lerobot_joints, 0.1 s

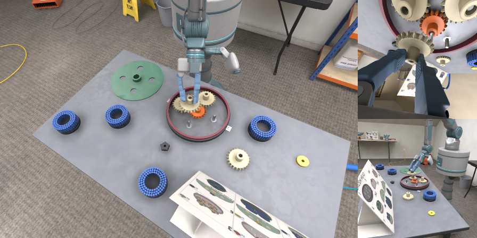R joints -25 50 132 -3 -44 0, 505 231 127, 59 32 -75, -47 88 0, 26. Torso joints 292. Base. Camera 871 437 694, -41 -31 -86, -54 84 -5
{"j1.pos": -24.9, "j2.pos": 49.8, "j3.pos": 132.4, "j4.pos": -3.4, "j5.pos": -44.1, "j6.pos": 0.1, "grip.pos": 29, "t1.pos": 292.1, "forward.pos": 0.0, "left.pos": 0.0, "turn_left.pos": 0.0}

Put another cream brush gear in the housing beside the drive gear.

{"j1.pos": -24.1, "j2.pos": 50.1, "j3.pos": 131.3, "j4.pos": -5.6, "j5.pos": -43.2, "j6.pos": 0.0, "grip.pos": 0, "t1.pos": 292.1, "forward.pos": 0.0, "left.pos": 0.0, "turn_left.pos": 0.0}
